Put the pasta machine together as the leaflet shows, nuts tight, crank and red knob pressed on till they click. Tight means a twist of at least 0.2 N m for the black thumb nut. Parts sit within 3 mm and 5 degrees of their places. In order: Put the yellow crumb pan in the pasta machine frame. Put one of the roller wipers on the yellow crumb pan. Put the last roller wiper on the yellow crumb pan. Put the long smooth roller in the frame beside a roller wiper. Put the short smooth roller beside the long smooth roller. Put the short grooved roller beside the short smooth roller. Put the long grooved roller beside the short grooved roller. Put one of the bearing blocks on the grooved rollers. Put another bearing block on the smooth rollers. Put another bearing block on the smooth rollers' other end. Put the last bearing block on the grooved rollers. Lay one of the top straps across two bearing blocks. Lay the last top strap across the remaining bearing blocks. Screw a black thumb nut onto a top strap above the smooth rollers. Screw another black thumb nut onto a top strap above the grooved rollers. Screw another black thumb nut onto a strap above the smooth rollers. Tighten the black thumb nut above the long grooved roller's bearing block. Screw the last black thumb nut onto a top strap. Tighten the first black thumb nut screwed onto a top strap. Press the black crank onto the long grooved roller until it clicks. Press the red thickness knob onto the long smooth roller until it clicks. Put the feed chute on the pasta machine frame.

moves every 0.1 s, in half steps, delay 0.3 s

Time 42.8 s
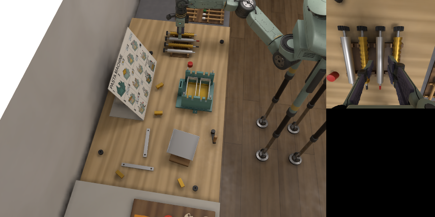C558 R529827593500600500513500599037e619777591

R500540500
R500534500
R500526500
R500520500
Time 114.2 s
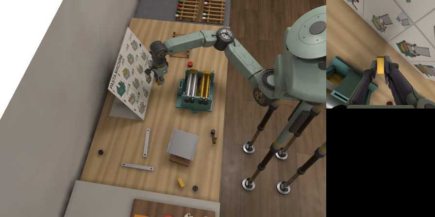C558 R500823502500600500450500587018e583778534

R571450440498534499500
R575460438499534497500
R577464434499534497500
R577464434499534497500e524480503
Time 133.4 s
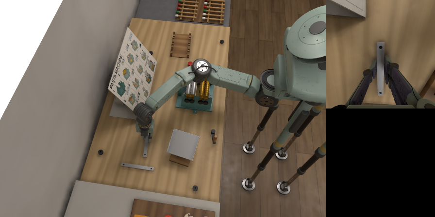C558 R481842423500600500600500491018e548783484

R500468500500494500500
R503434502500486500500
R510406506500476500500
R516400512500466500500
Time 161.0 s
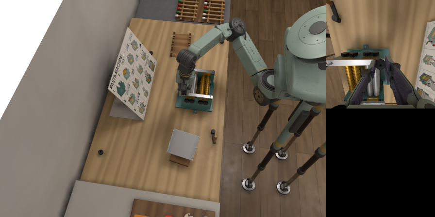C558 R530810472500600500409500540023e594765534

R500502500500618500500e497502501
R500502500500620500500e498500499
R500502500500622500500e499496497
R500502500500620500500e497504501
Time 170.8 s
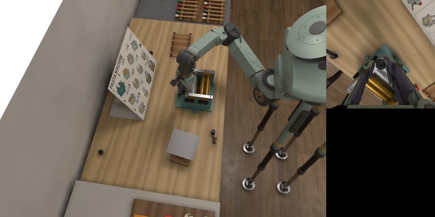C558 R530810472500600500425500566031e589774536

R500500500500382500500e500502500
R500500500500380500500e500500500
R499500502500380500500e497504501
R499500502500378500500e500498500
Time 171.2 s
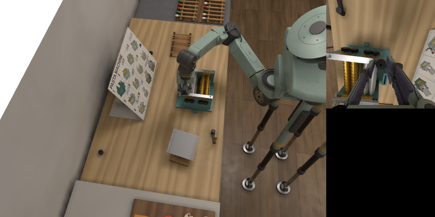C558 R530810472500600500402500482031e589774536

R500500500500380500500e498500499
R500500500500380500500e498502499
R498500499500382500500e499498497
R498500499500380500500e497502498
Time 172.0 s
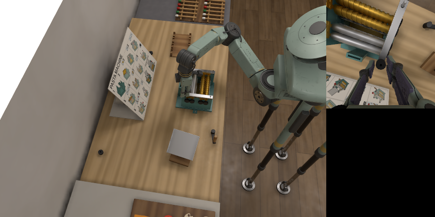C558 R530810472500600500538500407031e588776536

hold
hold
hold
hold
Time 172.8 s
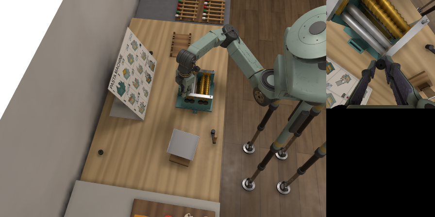C558 R530810472500600500553500415023e588776536

R500500500500622500500e519462492
R500500500500620500500e510478495
R500500500500620500500e500500500
R500500500500618500500e495508501
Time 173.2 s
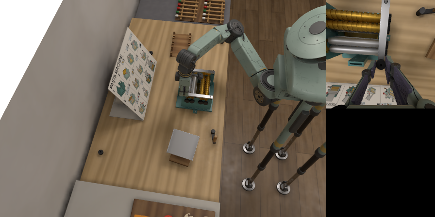C558 R530810472500600500469500405023e593766535

R500500500500622500500e499498497
R500500500500620500500e499498497
R500500500500618500500e497504501
R498500499500622500500e498500499
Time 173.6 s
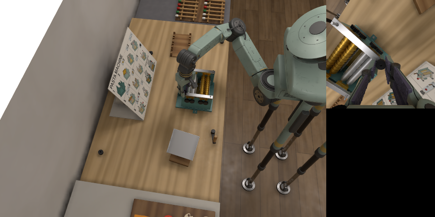C558 R530810472500600500406500465023e594765535

R498500499500620500500e496504500
R500500500500620500500e500498500
R499500502500620500500e503496499
R499500502500620500500e497504501
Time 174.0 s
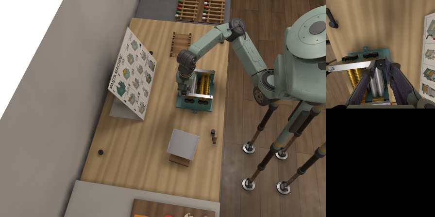C558 R530810472500600500414500551023e593766534

R499500502500620500500e500498500
R499500502500622500500e503496499
R499500502500622500500e499506502
R499500502500620500500e503498499
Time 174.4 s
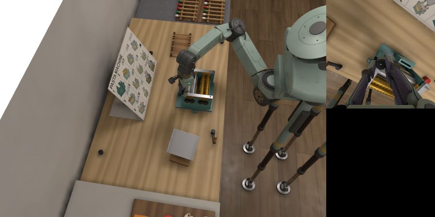C558 R530810472500600500485500599023e593765534

R499500502499620502500e502498501
R499500502499622502500e501504503
R499500502500622500500e503496499
R499500502500618500500e502500501
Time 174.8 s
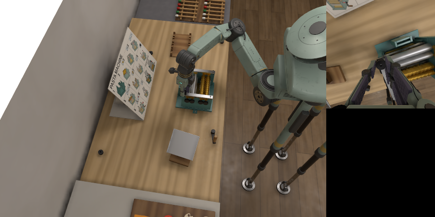C558 R530810472500600500568500574023e593765534

R500500500500622500500e508488498
R502500501500614500510
R500500500500570500508
R500498500500526500500
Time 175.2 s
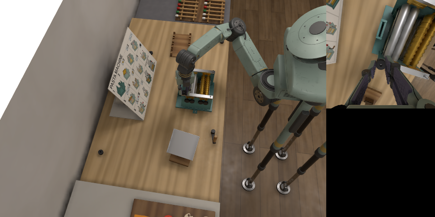C558 R530810472500600500600500493023e594764534

hold
R500500500500490500500
R500500500500448500500e485528510
R500500500500406500500
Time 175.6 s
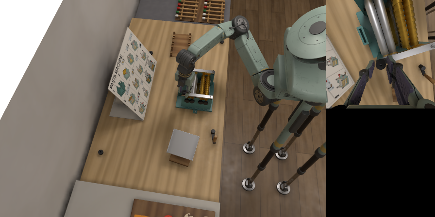C558 R530810472500600500587500451031e596760533

R498502499500384500500
R500500500500380500500
R501500498500380500500
R501500498500382500500e488524504
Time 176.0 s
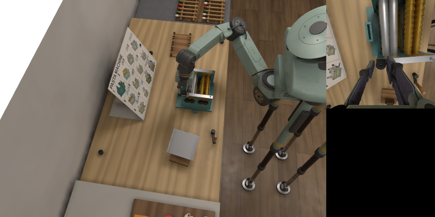C558 R530810472500600500600500496031e592768535

R500502500500380500500e497506501
R500500500500380500500e500502500
R500500500500380500500e501496498
R501500498500382500500e497504501
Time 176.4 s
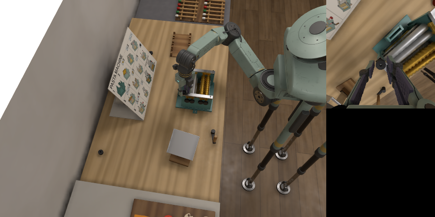C558 R530810472500600500565500576031e589774536

R503500499500382500500e502500501
R500500500500378500500e502500501
R499500502500380500500e502500501
R500500500500380500500e502498501
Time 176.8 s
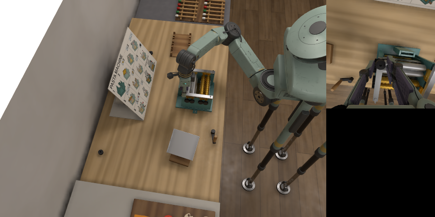C558 R530810472500600500482500598031e589774536

R500500500500380500500e499504502
R500500500500380500500e502498501
R500500500500382500500e498502499
R502500501500380500500e502500501
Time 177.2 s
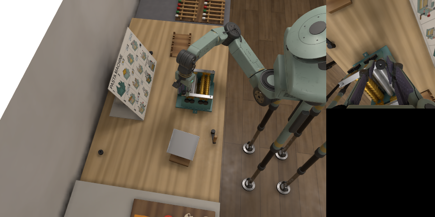C558 R530810472500600500412500547031e589774536

R500500500500380500500e500500500
R499500502500378500500e500500500
R499500502500380500500e501498498
R499500502500380500500e498502499
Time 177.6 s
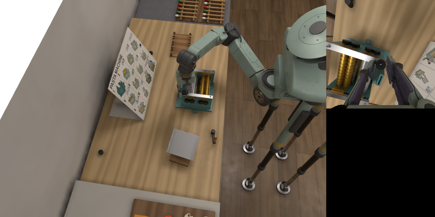C558 R530810472500600500408500461031e589774536

R500500500500380500500e500498500
R500500500500382500500e494506499
R500500500500380500500e498502499
R498500499500386500469
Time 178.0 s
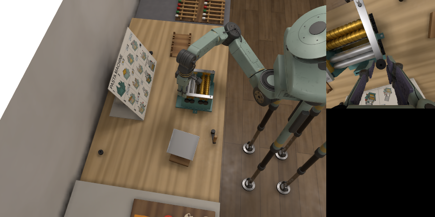C558 R530810472500600500473500404031e589774536

R500500500502430501500
R500500500e499504502
R500500500500496500500e503494499
hold
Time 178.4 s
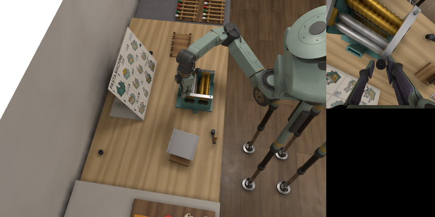C558 R530810472500600500552500415028e587777536

hold
hold
hold
R500500500500550500500
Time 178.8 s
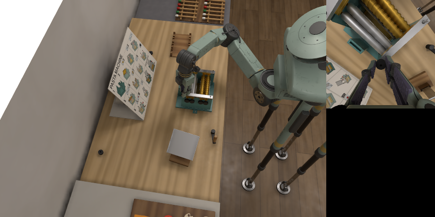C558 R530810472500600500556500417024e588776536

R500500500500600500500
R500500500500618500500
R500500500500618500500e528446491
R500500500500620500500e517466494
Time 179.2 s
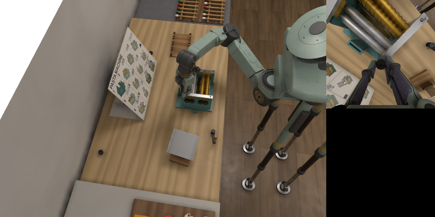C558 R530810472500600500534500406023e590773536

R500500500500622500500e507488497
R500500500500618500500e500500500
R500500500500618500500e496508502
R500500500500620500500e500498500
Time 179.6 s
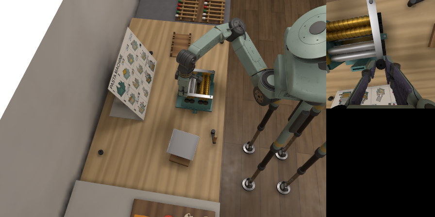C558 R530810472500600500448500415023e593765534

R498500499500620500500e501496498
R498500499500622500500e497504501
R498500499500620500500e501498498
R498500499500620500500e501496498
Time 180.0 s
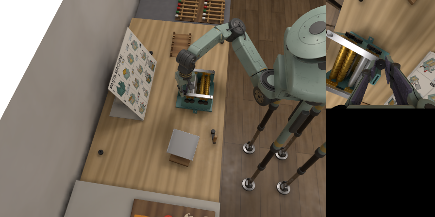C558 R530810472500600500401500486023e593765534

R498500499500620500500e497504501
R498500499500620500500e500498500
R498500499500622500500e500500500
R497500501500620500500e497504501
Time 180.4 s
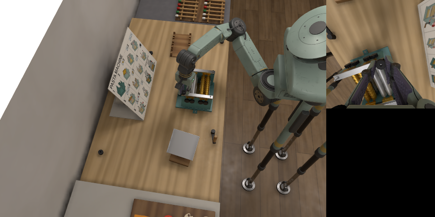C558 R530810472500600500427500568023e593766534

R497500501500620500500e500500500
R497500501500620500500e497504501
R499500502500620500500e502500501
R499500502500622500500e501496498
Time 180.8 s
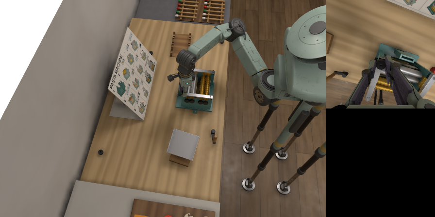C558 R530810472500600500508500600023e593766534

R499500502500622500500e497504501
R499500502500622500500e501498498
R499500502500620500500e501496498
R499500502500622500500e509480493
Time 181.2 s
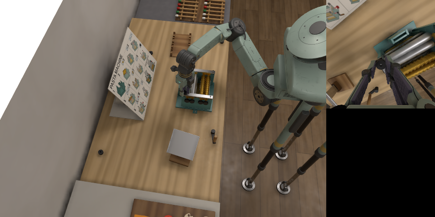C558 R530810472500600500583500556023e593766535

R499500502500614500500
R500500500500572500500
hold
R500500500500504500500
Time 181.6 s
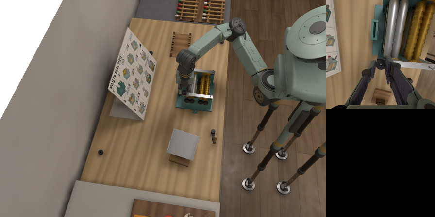C558 R530810472500600500596500471023e595762533

hold
R500500500500500500514
hold
hold
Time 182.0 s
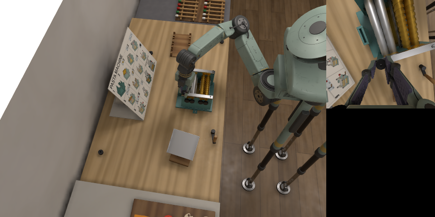C558 R530810472500600500588500452023e596760533

hold
hold
hold
R500476500501494498500
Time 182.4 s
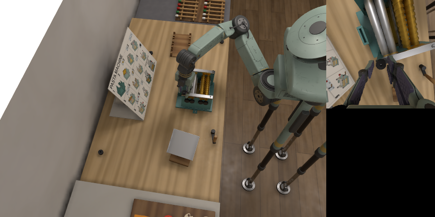C558 R530810472500600500588500452037e596760533

R500452500501484498500
R500436500500466500500e492498493
R500436500500448500500e486506496
R500444500500438500500e481508496
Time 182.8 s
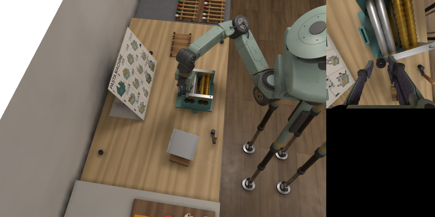C558 R530805472500600500590500457037e596758532

R500454500500436500505e481510496
R500468500500436500500e480516498
R500482500500436500500e479520499
R500492500500434500500e478526501
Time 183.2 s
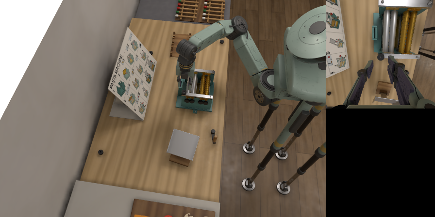C558 R530793472500600500600500498037e593760531

R500502500500436500500
R500512500500436500500
R500518500500434500500e497510505
R500526500502434501500e500510507
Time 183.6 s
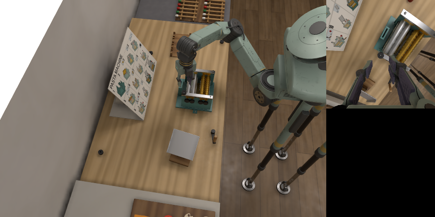C558 R530790472500600500590500544042e588765531

R500532500502436501500e504510509
R498540499500436500500e504514509
R500540500500442500500e499522509
R500526500500462500500
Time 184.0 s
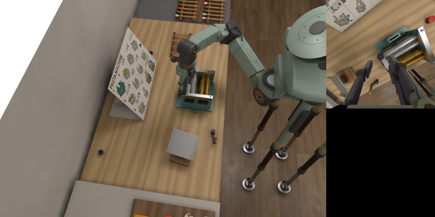C558 R530796472500600500558500582042e588768533

R500508500
R500500500500498500500
hold
R500500500
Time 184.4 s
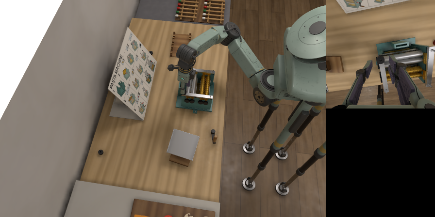C558 R530801472500600500533500595042e588772534

B501501500
B505505500
B512511500
B520519500
B528527500
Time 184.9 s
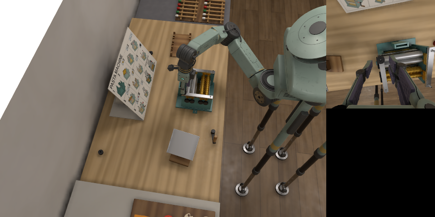C558 R529801472500600500533500595042e587772533

B534533500
B537536501
B540538501
B540538500
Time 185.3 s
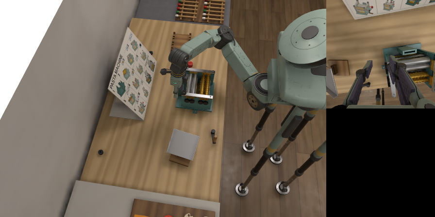C558 R516801463500600500533500595042e574772525

B538537500
B535534500
B529528500
B522521500
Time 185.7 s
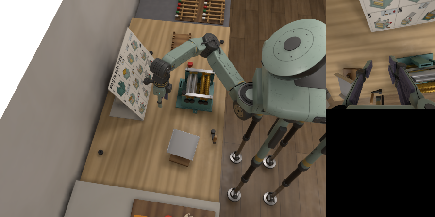C558 R497801449500600500533500595042e555772511

B513513500
B506506500
hold
hold
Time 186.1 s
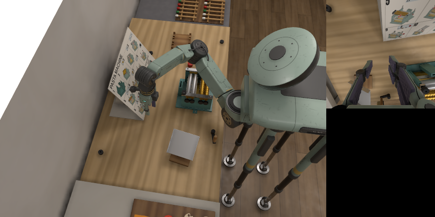C558 R485802441500600500533500595042e543772503

hold
hold
R479508488500488500500
R457516474500476500500e467494473
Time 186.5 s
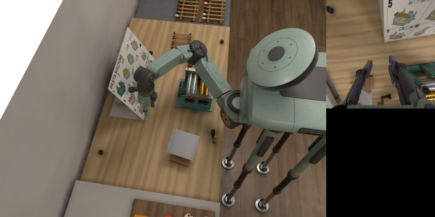C558 R485801441500600500533500595042e543772503

R436526459500464500500e455486459
R424528452500458500500
R416532450500454500500
R413534448499450502500
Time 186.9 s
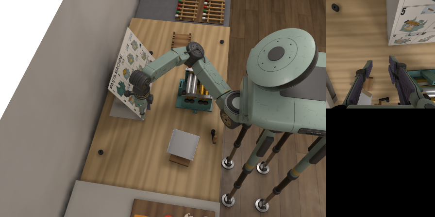C558 R477804436500600500517500599042e536771498

R412534445499450502500
R414532446501450503500
R412534445501450503500
R411534446499450502500
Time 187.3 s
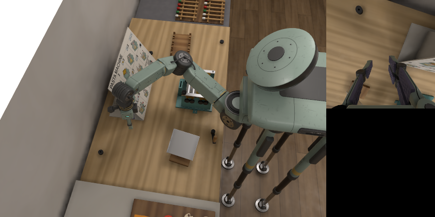C558 R458811425501600500482500598042e521775484

R411534446499450502500
R411534446501452503500
R417536448501454503500
R424540452501456503500
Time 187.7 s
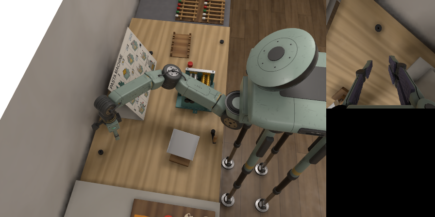C558 R439818413501600500447501585042e509780466

R450546470501470503500
R476548486501484503500
R489532498499492502500
R496510500
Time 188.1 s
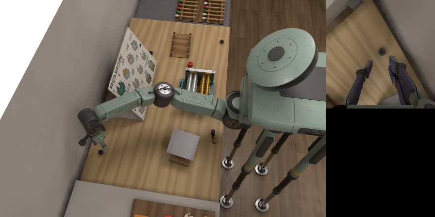C558 R425827404501600500425500566042e502785446

hold
hold
hold
R499516497
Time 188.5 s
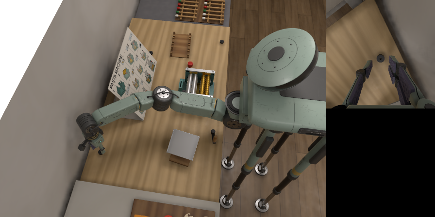C558 R423831404500600500423500563042e501787445

R498532496
R497540498
R498536499
R500528500
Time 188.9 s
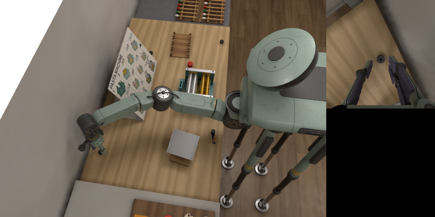C558 R423834403500600500423500563042e501788446

R500520500
R500510500
hold
hold
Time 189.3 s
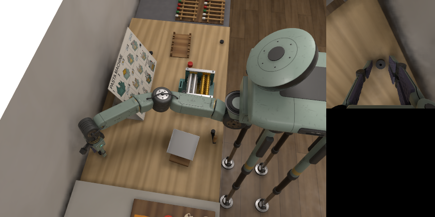C558 R423841403500600500423500563042e501792447

R500498500500500500460
R500498500500500500460
R500500500500500500460
hold
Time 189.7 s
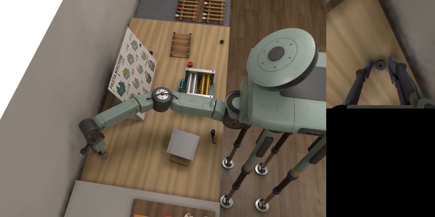C558 R423841403500600500423500563042e501792447

hold
hold
hold
hold
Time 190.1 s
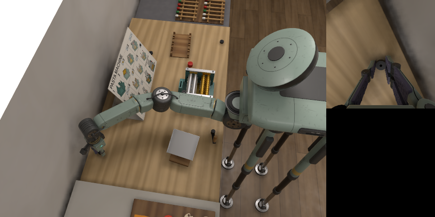C558 R423841403500600500423500563024e501792447

hold
hold
R503476499500494500500
R505450499500486500500
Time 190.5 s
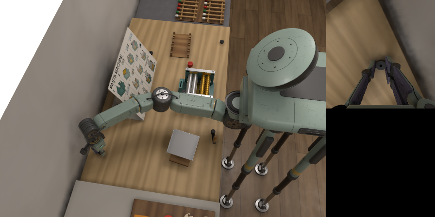C558 R423841403500600500423500563023e501792447

R521430501500468500500
R540430503500454500500
R558438504500444500500
R571452505501440498500
